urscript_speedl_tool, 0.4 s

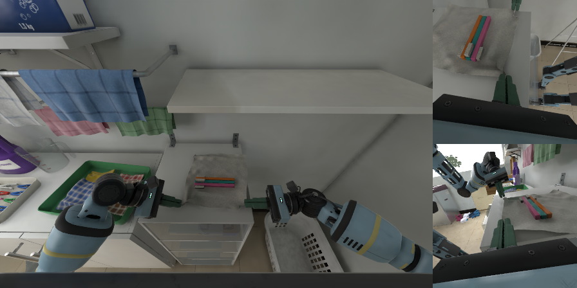R 109 491 226, -99 11 4, 4 -7 100, 1. L -136 492 226, 71 70 13, -2 20 -98, 1. Base. Head 0 43. Camera 1398, 0 68 73, 100 0 0

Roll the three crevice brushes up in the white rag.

speedl(in_tool([-0.005, -0.049, -0.010, 0.01, 0.01, -0.24]), a=5) # right
rq_move(254) # right
speedl(in_tool([0.008, 0.039, 0.004, 0.04, 0.03, 0.03]), a=5) # left
rq_move(255) # left
set_base([0.000, 0.000, 0.000])
set_head([0.00, 0.00])
